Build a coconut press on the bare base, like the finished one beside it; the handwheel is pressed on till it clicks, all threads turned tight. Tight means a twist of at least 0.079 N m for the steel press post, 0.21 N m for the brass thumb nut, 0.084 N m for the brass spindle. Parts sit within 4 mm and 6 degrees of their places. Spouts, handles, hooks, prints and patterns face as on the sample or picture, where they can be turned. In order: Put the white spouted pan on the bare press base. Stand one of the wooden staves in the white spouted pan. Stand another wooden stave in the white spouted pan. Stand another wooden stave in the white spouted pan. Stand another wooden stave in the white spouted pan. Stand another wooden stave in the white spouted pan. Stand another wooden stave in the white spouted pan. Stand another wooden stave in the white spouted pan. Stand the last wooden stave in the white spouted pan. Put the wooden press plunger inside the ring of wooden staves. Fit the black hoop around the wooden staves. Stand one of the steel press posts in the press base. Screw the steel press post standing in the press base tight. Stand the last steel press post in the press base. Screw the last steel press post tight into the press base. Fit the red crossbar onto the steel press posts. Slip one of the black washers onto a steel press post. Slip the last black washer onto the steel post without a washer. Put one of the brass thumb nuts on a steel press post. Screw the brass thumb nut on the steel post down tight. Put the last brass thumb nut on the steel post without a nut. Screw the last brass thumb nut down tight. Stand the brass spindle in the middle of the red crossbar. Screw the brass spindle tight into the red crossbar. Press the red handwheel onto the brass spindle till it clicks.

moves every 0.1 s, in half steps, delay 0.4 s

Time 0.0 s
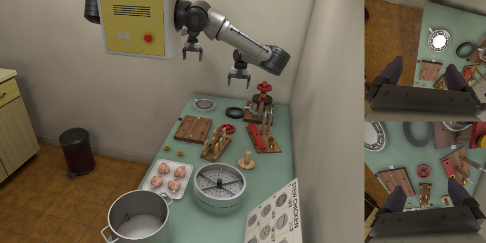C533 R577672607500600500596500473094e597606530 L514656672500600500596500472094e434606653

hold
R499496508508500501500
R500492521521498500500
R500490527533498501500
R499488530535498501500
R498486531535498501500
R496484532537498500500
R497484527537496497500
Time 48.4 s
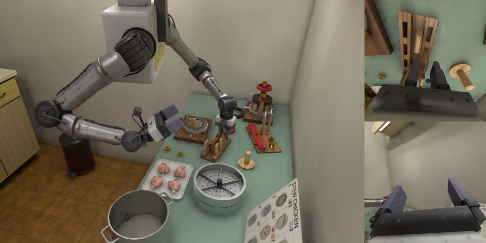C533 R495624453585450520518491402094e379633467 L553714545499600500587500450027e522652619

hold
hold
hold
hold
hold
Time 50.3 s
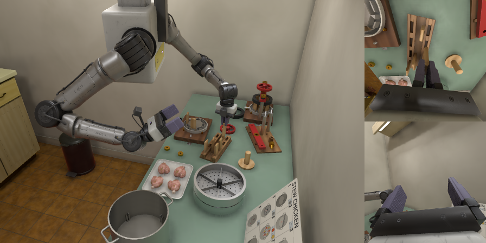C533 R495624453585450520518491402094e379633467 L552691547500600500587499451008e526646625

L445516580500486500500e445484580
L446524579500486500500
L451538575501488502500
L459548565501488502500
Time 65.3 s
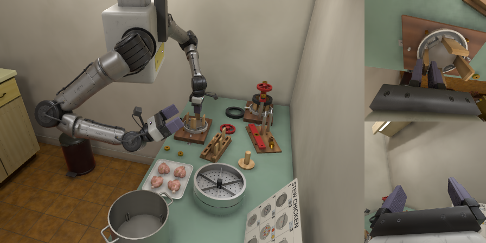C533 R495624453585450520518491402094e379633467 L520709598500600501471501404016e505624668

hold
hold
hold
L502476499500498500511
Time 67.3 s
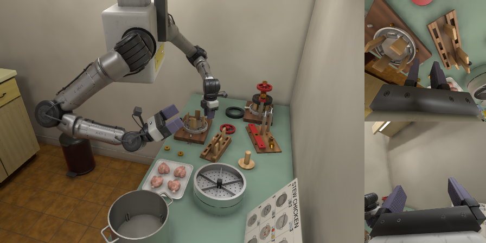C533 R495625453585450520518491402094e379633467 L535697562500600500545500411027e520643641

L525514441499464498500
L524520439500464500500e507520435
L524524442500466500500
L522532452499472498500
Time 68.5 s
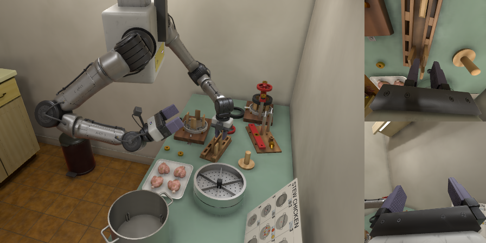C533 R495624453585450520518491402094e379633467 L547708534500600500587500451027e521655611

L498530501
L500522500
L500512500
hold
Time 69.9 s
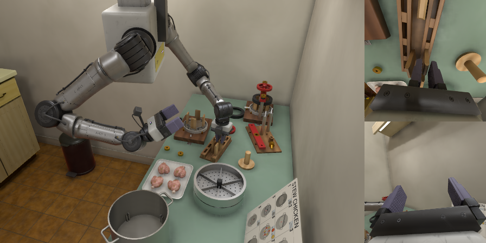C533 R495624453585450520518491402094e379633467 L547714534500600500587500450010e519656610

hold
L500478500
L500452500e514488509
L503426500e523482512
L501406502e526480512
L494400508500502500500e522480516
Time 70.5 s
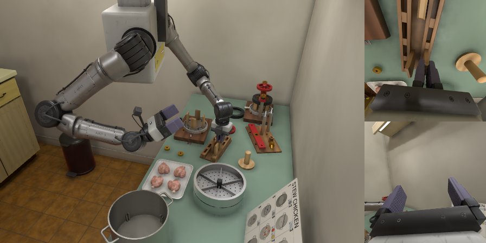C533 R495624453585450520518491402094e379633467 L547713534500600500587500450008e519656610

L487408522500506500500e517478525
L471432549501512502500e504480550
L458456574501518502500e489482576
L450476589500522500500e478482591
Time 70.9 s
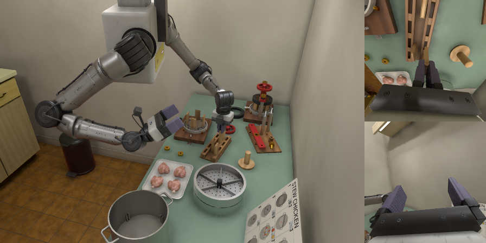C533 R495624453585450520518491402094e379633467 L547694535500600500586500450008e524652613

L448484590500524500500e471478594
L447490591501524502500e465472594
L447496591501524502500e459464596
L447500591501522502500e455458595
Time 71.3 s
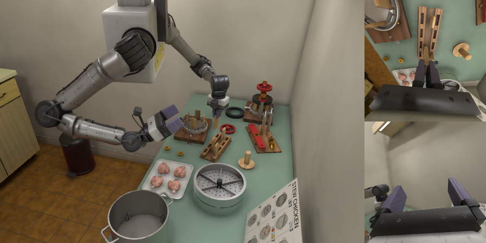C533 R495625453585451520518491402094e379633467 L539682549501600500579499439008e523648629

L447502591501522502500
L447508591500524500500
L448514590500524500500
L450522589500522500500
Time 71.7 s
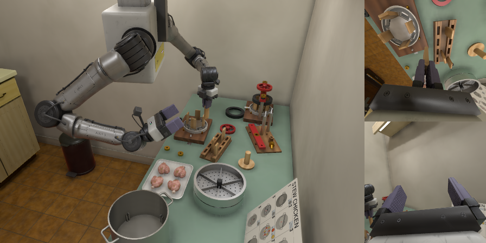C533 R495624453585451520518491402094e379632467 L527681569500600500567500426008e514640649

L455534582501520502500
L469558556501514502500
L485578529500506500500
L494572508
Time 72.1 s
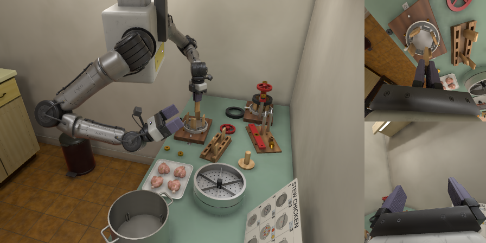C533 R495625453585451520518491402094e379632467 L516684589500600500553500415008e501627668

L498552501e501516492
L500526500
hold
hold
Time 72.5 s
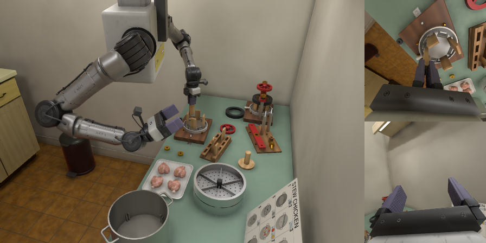C533 R495624453585451520518491402094e379632467 L511698597500600500548500412008e494626672

L500500500
L500500500500502500500
L500504500
L502508499
L500510497
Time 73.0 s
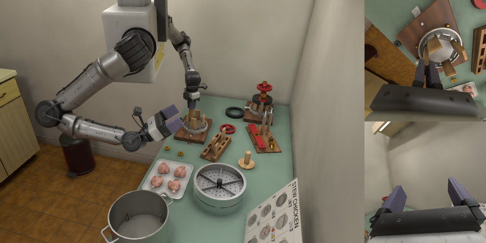C533 R495624453585450520518491402094e379633467 L511701597500600500548500412008e495627671

L499510498
L498512501
L500512500
L500510500
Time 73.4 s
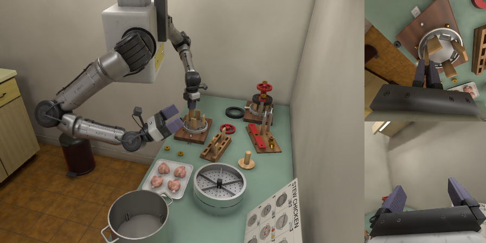C533 R495624453585450520518491402094e379633467 L511703597500600500547500412008e495627671

L500510500
L501512502
L501512502
L500510500
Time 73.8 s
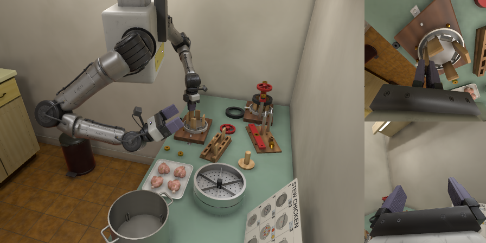C533 R495624453585450520518491402094e379633467 L511705597500600500547500412008e495628670

L500510500
L500508500
hold
hold
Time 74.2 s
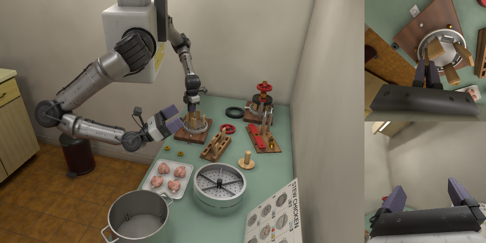C533 R495624453585450520518491402094e379633467 L511708597500600500547500412008e494629670

hold
hold
L500500500
hold
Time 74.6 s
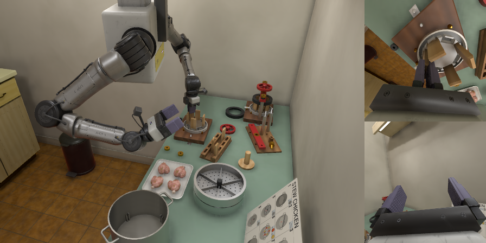C533 R495625453585450520518491402094e379633467 L511709597500600500547500412008e494630670

hold
hold
L500500500500500500510
L500500500500500500508
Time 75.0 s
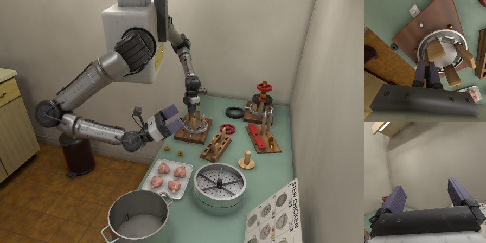C533 R495625453585450520518491402094e379633467 L511709597500600500547500412008e494630670

hold
hold
hold
hold
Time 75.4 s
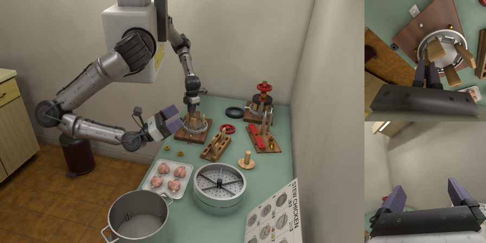C533 R495624453585450520518491402094e379633467 L511709597500600500547500412010e494630670

hold
hold
hold
hold
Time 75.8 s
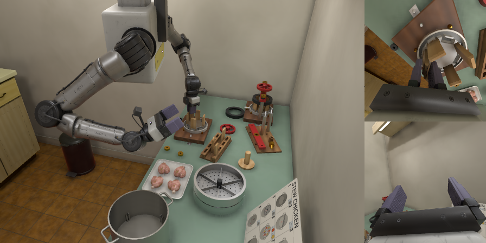C533 R495624453585450520518491402094e379633467 L511709597500600500547500412018e494630670

hold
hold
hold
hold
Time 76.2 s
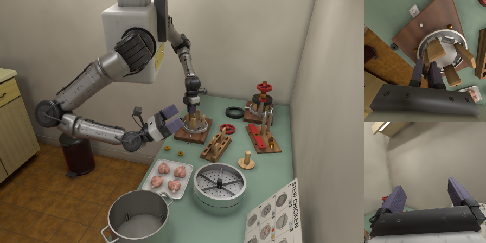C533 R495624453585450520518491402094e379633467 L511709597500600500547500412016e494630670

hold
hold
L500480497500500500511
L503462492500498500500
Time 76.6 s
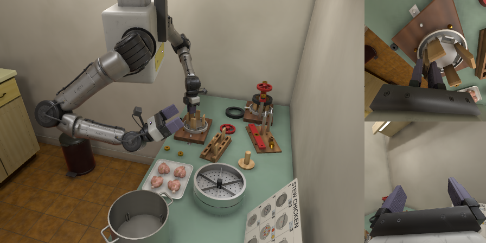C533 R495624453585450520518491402094e379633467 L511709597500600500547500412016e494630670

L517456464500492500500
L527460434500486500500
L534472412500482500500
L535482409500480500500e545560427
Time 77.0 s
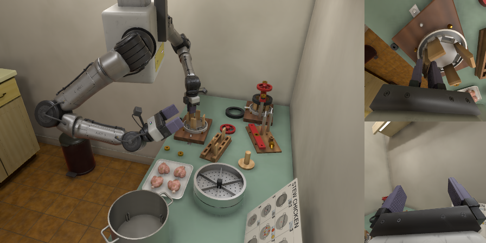C533 R495624453585450520518491402094e379633467 L511706596500600500547500412016e495629670

L536490408500478500500e545556418
L539494408500480500500
L538498406500480500500
L538500406500480500500
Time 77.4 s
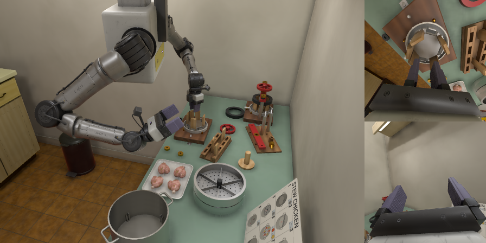C533 R495625453585450520518491402094e379633467 L517698581500600500557500418027e502639658

L538504406500480500500
L539506408499480498500e531530407
L536510408499480498500e526524408
L536516410500480500500e521520405
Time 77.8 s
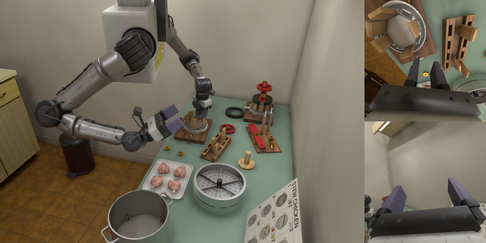C533 R495625453585450520518491402094e379633467 L525697561499600500569501428027e510650638

L536522410500480500500e515516407
L533528416499482498500e510514411
L524536436499486498500
L517538459499492498500
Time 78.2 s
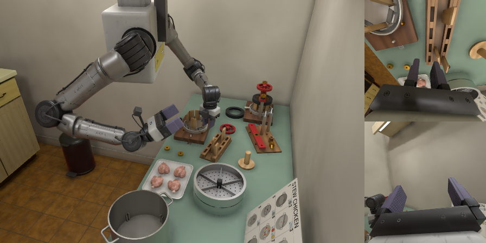C533 R495624453585450520518491402094e379633467 L534699541499600500579501439027e516656617

L508524482499496498500
L503508495
hold
hold
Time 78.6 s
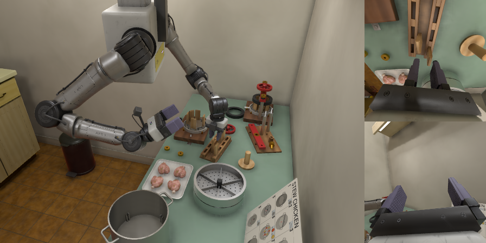C533 R495624453585450520518491402094e379633467 L540706524500600500586500449027e517659602

L498516501
L498530501
L500530500
L500522500
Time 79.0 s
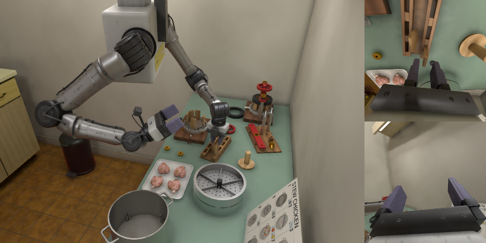C533 R495624453585450520518491402094e379633467 L541708523500600500587500450027e517659601

hold
hold
L500500500500500500473
hold
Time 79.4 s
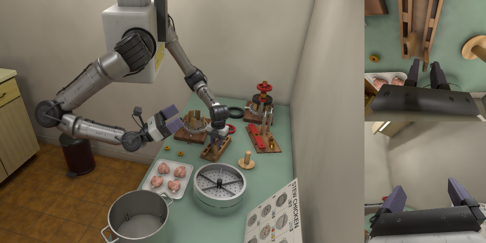C533 R495624453585450520518491402094e379633467 L541713523500600500587500450027e515660600

hold
hold
hold
hold
